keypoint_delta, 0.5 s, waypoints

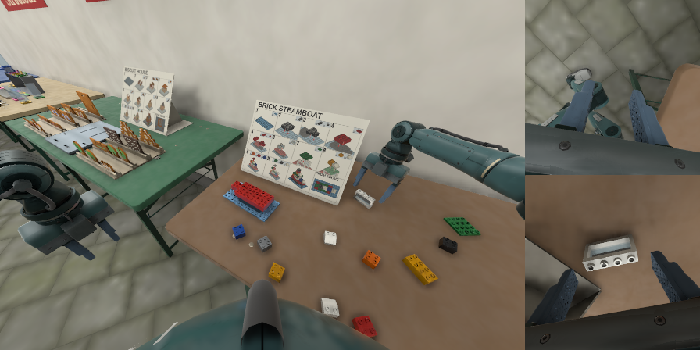R 367 429 427, -20 97 -13, 56 1 -83, 85. L -366 377 203, 0 100 0, 52 0 85, 41. Base. Head 0 40. Camera 1259, 0 64 77, 100 0 0

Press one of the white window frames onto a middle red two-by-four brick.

R501525501500501499500501500 L500500500 B500500500 E498500
